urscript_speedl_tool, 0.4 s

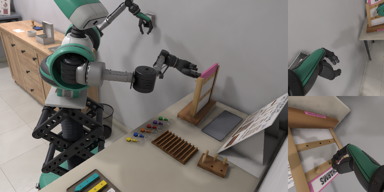R 335 507 1084, 80 -1 -60, 50 58 64, 2, tips 15 37 124, 24 53 126, 6 56 125, -10 43 56, -22 42 51. L 35 407 1512, 7 100 -1, -99 6 -9, 21, tips 15 -29 124, 24 -65 125, 7 -65 125, -10 -40 66, -22 -39 59. Base. Camera 738, 3 52 85, 100 -6 0

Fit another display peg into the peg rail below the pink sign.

speedl(in_tool([0.003, 0.000, 0.001, -0.06, 0.00, 0.00]), a=5) # right
rq_move(255) # right
set_thumb([0.000, 0.000, 0.000]) # right
set_index([0.000, 0.000, 0.000]) # right
set_middle([0.000, 0.000, 0.000]) # right
set_ring([0.000, 0.000, 0.000]) # right
set_little([0.000, 0.000, 0.000]) # right
speedl(in_tool([0.000, 0.000, 0.000, 0.00, 0.00, 0.00]), a=5) # left
rq_move(200) # left
set_thumb([0.000, 0.000, 0.000]) # left
set_index([0.000, 0.000, 0.000]) # left
set_middle([0.000, 0.000, 0.000]) # left
set_ring([0.000, 0.000, 0.000]) # left
set_little([0.000, 0.000, 0.000]) # left
set_base([0.000, 0.000, 0.000])
